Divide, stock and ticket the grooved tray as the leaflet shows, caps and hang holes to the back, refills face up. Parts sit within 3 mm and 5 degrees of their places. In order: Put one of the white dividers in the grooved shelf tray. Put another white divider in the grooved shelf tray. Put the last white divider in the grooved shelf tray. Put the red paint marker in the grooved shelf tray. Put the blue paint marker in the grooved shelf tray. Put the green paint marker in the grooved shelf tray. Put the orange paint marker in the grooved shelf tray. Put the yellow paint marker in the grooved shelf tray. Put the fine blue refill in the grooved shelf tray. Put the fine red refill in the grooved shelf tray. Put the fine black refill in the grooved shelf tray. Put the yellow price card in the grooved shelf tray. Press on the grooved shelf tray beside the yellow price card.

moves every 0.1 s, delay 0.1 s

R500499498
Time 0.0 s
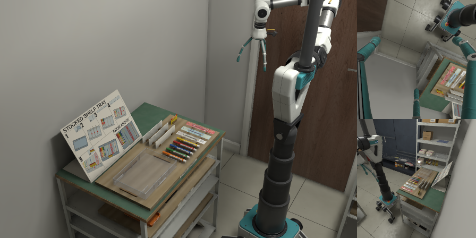C536 R606786781500600500436500423175t500404700i583548700m417548700e693699785

hold
R501498499
R502498501
R504498504500500501500
R505497506e513508498
R507497508500501502500e515508496
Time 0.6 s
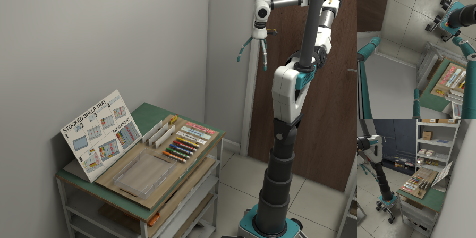C536 R607786783499600499436499423175t500404700i583548700m417548700e696701785

R508497509e516509496
R509497510500501502500e519513496
R511497511500500502500e520516496
R512498512500500503500e521519496
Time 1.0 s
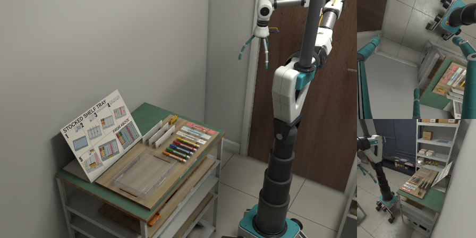C536 R610785787497600499435497424175t500404700i583548700m417548700e701703783

R512499512499500503500e522520496
R512500512499500504500e522523496
R512501512498499504500e521526496
R511503511498498504500e520529497
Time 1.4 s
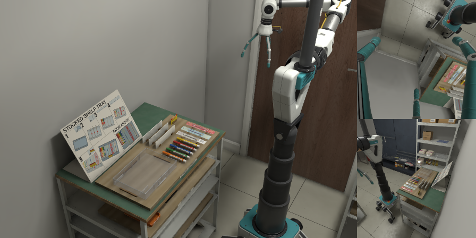C536 R614785791493600498435493424175t500404700i583548700m417548700e708710781

R509504510498497504500e518531498
R507506509497496505500e516533499
R504507507497494505500e514535500
R501509506497493505500e510537502
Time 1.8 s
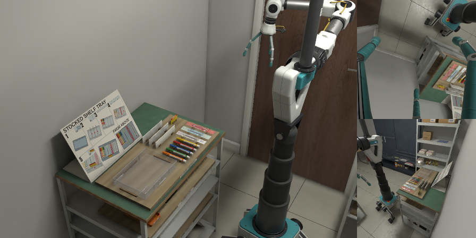C536 R617787795487599494439487422175t500404700i583548700m417548700e713720781

R497510504497492505500e505537504
R493510503497491505500e502535505
R489510500497489505500e497533507
R485510499497488505500e493530508
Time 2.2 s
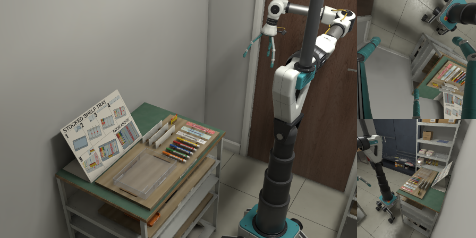C536 R616791796481598488448480417175t500404700i583548700m417548700e714733783

R482510497498486505500e489528509
R479509496498485505500
R476507495499484504500e481526513
R473505493500483504500e479514513
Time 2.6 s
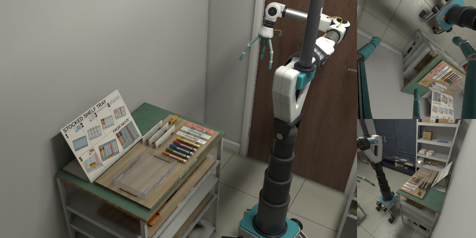C536 R609795795478596481465474410175t500404700i583548700m417548700e708746787

R471503493501482503500e477505514
R469501491502481503500e472505515
R470499492503481502500e470505515
R471497492504481502500e469501514
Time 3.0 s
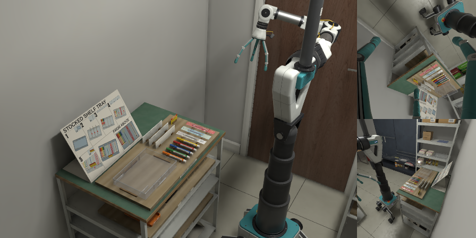C536 R599796793479595477486474404175t500404700i583548700m417548700e698749793

R472495492505481501500e470497513
R473493492505481500500e471494512
R474492493506481499500e469490512
R476491495507482499500e472486510
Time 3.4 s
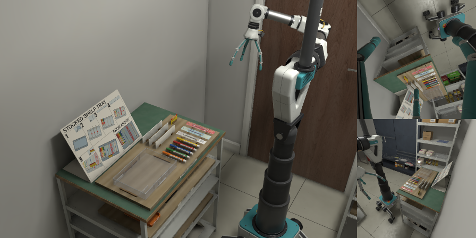C536 R590795791483596478509479403175t500404700i583548700m417548700e686747798

R478489496507483498500e472484509
R481488497508485498500e475483507
R483488497508486497500e477483506
R485487498508487497500
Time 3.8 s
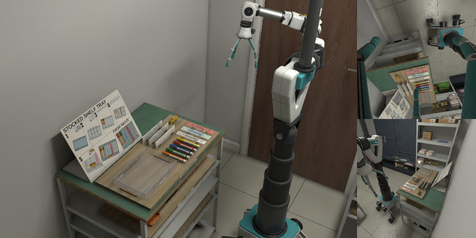C536 R583792791490598483528487405175t500404700i583548700m417548700e675741800

R487487499508488497500
R489487500507489497500
R491488501507490497500
R492488501506492497500e491474500
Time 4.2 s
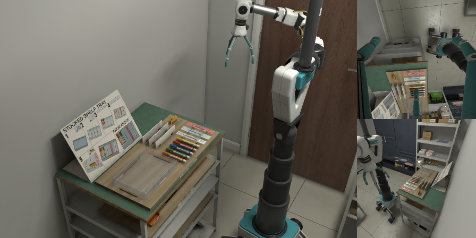C536 R579788792495599491541494409175t500404700i583548700m417548700e667738802

R494489501506493497500e494472499
R495489501505495498500e495473498
R497492501504496498500
R497493501503497499500
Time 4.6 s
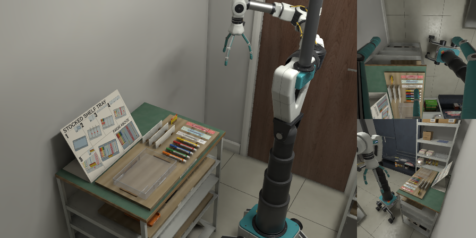C536 R577785793499600497548498412175t500404700i583548700m417548700e664729801

R498495500502497499500
hold
hold
hold
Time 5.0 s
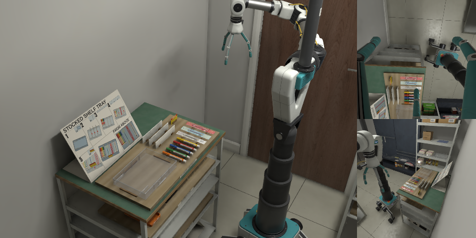C536 R576784793500600500551500414175t500404700i583548700m417548700e663728801

hold
hold
R500498497
hold
R501498497
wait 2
R500498498
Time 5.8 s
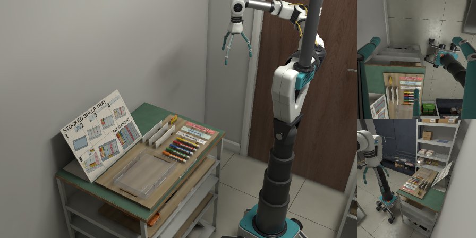C536 R576783793500600500551500414175t500404700i583548700m417548700e663728801

hold
R495498499501498500500t500505500i496498500m504498500
R487497502501494500500t500510500i491495500m509495500
R473495506500488500500t500512500i490494500m510494500
R456493510500481500500t500511500i491495500m509494500e461492499
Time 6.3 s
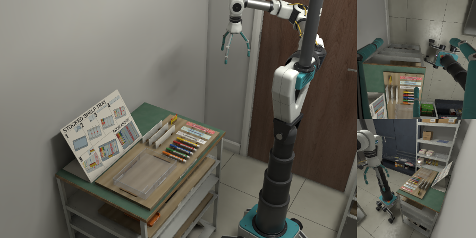C536 R573783794500600500556500417159t500414700i574543700m426543700e659728801

R445492513500475500500t500511500i491495500m509495500
R441491514501473500500t500511500i491495500m510495500
R448492512501476501500t500511500i491494500m510495500
R461494509501482501500t500511500i491494500m509494500
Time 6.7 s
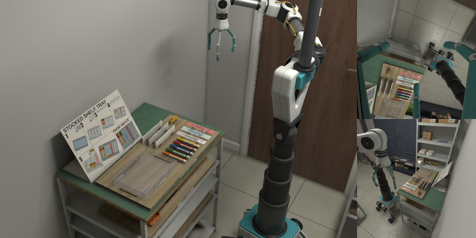C536 R553780800501600499578499437130t500429700i563536700m438536700e640724800

R476495505501488501500t500511500i490495500m509494500
R489497502t500511500i490495500m510494500
Rt500511500i490495500m510495500
Rt500511500i490494500m510495500
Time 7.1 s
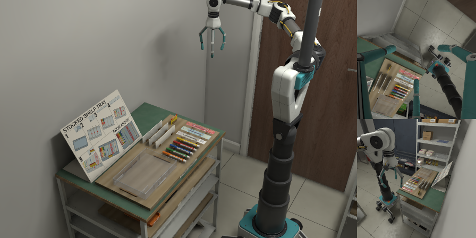C536 R547780801500600500584500446098t500446700i548528700m452528700e634724798

Rt500512500i490494500m510494500
R500498498t500512500i490494500m510494500
Rt500512500i490494500m510494500
Rt500512500i490494500m511494500
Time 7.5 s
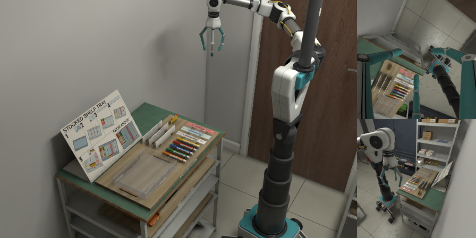C536 R547780801500600500584500446071t500460700i537522700m463521700e634724798

R500498498t500512500i489494500m511494500
Rt500513500i489494500m511494500
Rt500513500i489494500m511494500
Rt500511500i489493500m511493500
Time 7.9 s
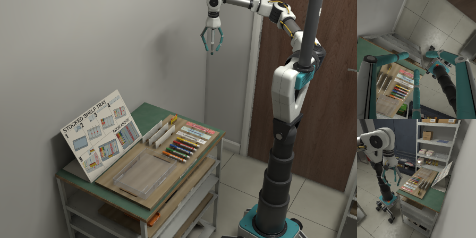C536 R547779801500600500584500446038t500477700i523514700m477513700e634724798

Ri495497500m505497500
Ri495497500m505497500
Rt500504499i496497499m505497499
Rt500500499i497498500m502499500 B499504500
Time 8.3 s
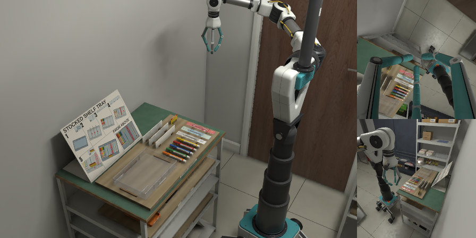C536 R547779801500600500584500446021t500484700i515509700m485508700e634724798

Rt500499500 B498512500
B498521500
B497530500
B495539500
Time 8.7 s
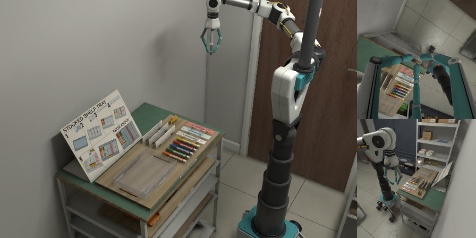C536 R543780796500600500584500446020t500483700i514508700m486508700e629723791

B493547499
B493553499
B493558500
B492562500
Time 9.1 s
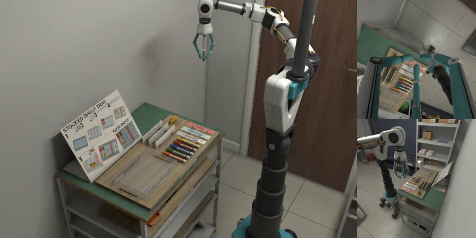C536 R531779775500600500584500446020t500483700i514508700m486508700e617723772

B491565499
B491568499
B491570500
B491570500
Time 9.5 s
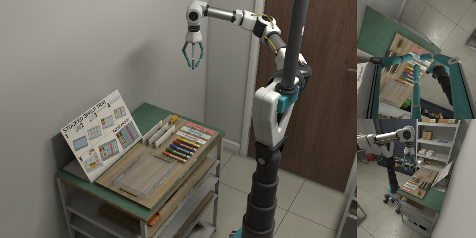C536 R513779748500600500584500446020t500483700i514508700m486508700e602723748

B491568500
B491566499
B492562499
B492557500
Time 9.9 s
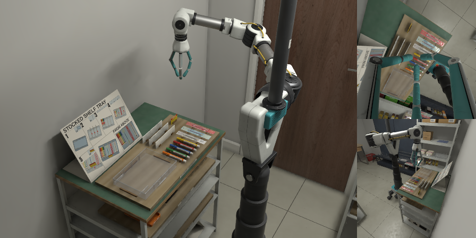C536 R500779727500600500584500445020t500483700i514508700m486508700e587724724

R501499500 B493551500
B494545500
B495537500
B496528500
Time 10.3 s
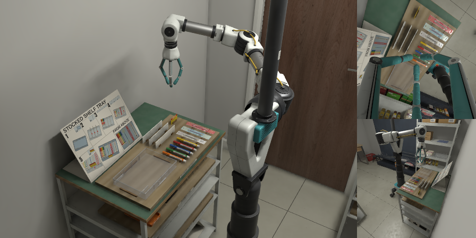C536 R488779709500600500584500445020t500483700i514508700m486508700e577724707

B498519500
B499510500
hold
hold
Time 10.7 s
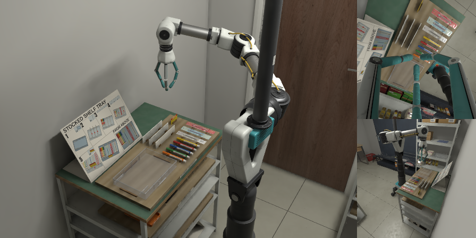C536 R486779705500600500584500445020t500483700i514508700m486508700e575724702

hold
hold
hold
hold
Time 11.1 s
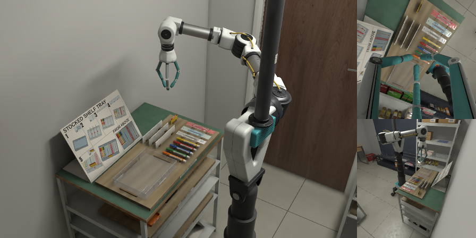C536 R487779707500600500584500445020t500483700i514508700m486508700e574724703

hold
hold
hold
hold
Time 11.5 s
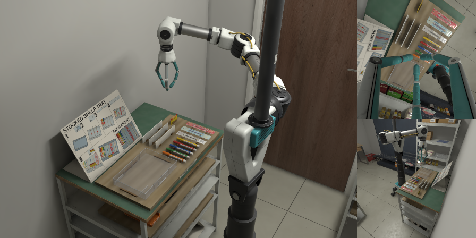C536 R487779706500600500584500446020t500483700i514508700m486508700e574724702

R500500498
R500504498e500510501
R500510498e499518501
R501517498e499526501
R500522499e499531501
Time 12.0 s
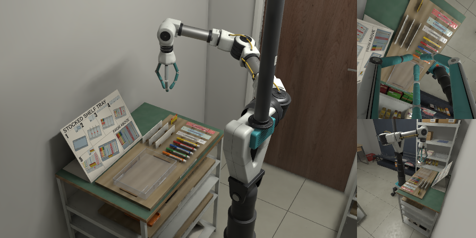C536 R487783706500600500584500445020t500483700i514508700m486508700e574728703

R500528498e499537502
R500533498e499539502
R500535498e500540503
R500530499e500535502
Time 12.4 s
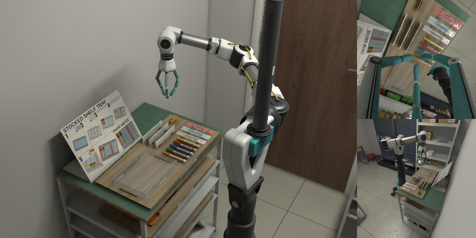C536 R487794706500600500584500445020t500483700i514508700m486508700e573741703

R500528499e500533502
R500527498e499533502
R500527498e498533502
R500527498e499533503
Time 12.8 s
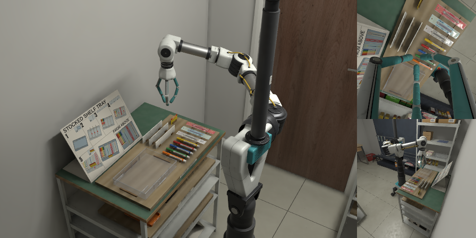C536 R486805706500600500584500445020t500483700i514508700m486508700e573752704

R500528498e499533504
R501527498e499534504
R500527498e499535504
R500525499e499532504
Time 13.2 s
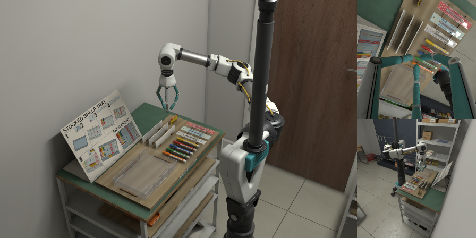C536 R487814706500600500584500446020t500483700i514508700m486508700e573764705

R500522499e499528504
R500523498e498528505
R500524498e498532505
R500524498e498534505
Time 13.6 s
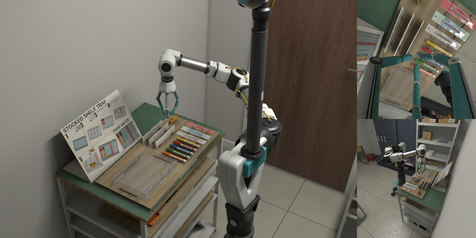C536 R486823706500600500584500445020t500483700i514508700m486508700e572774707

R501521499e499530505
R501515498e498526505
R501509498e498520504
R500502498e497513502
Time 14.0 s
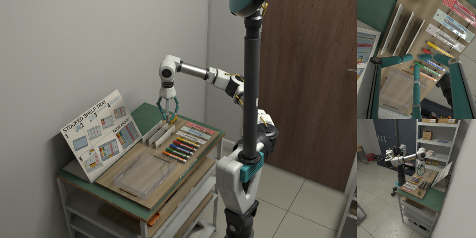C536 R487829706500600500584500445020t500483700i514508700m486508700e571783708

hold
hold
hold
hold
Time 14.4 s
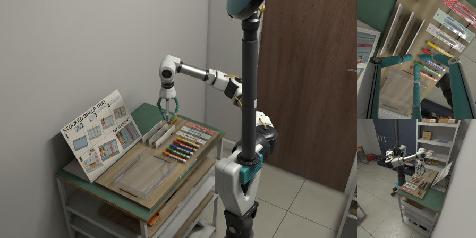C536 R487829706500600500584500445020t500483700i514508700m486508700e571784708

hold
R497502502e500497500
R493506506e497493499
R490515509500499500500e496498499
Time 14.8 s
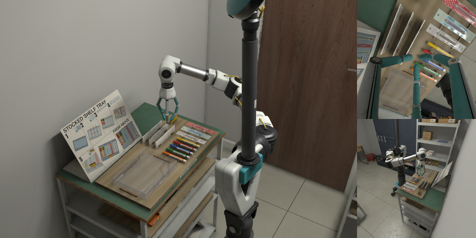C536 R485831707500600500584500446020t500483700i514508700m486508700e571783708

R490523509e496506500
R493531506
R497534503
R499528500
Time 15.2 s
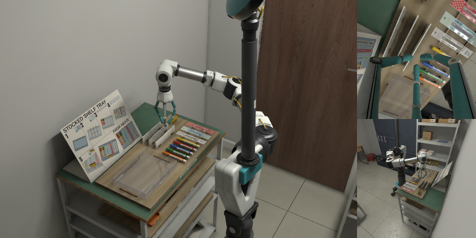C536 R483840710501600500584499446020t500483700i514508700m486508700e570786708

R501520499
hold
hold
R500500498
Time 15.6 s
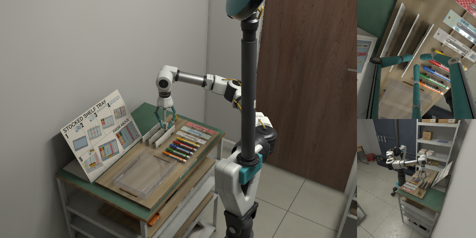C536 R483845710500600500584500446020t500483700i514508700m486508700e571788709

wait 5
R500499499
hold
hold
R500506498
R500512499
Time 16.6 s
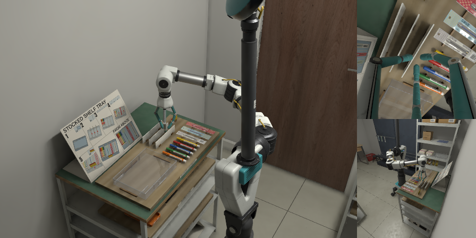C536 R483846710500600500584500446020t500483700i514508700m486508700e571789709

R500521499
R500525500
R500524499
R500517499
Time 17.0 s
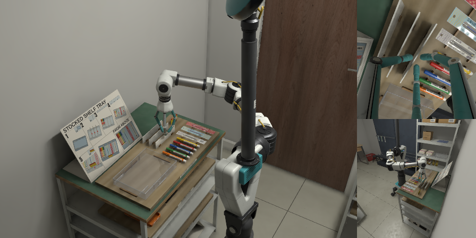C536 R483855710500600500584500446020t500483700i514508700m486508700e571792709

R500509498
R500503498
hold
hold
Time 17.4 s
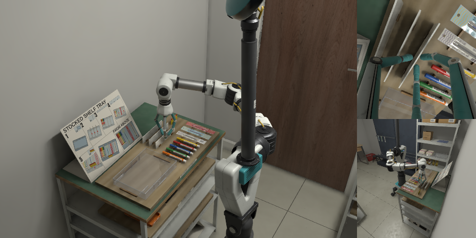C536 R483857710500600500584500446020t500483700i514508700m486508700e571794709

hold
Rt500505500i495497500m505497500
hold
Rt500505500i495497500m505497500
Rt500505500i495497500m505497500
Rt500505500i495497500m505497500
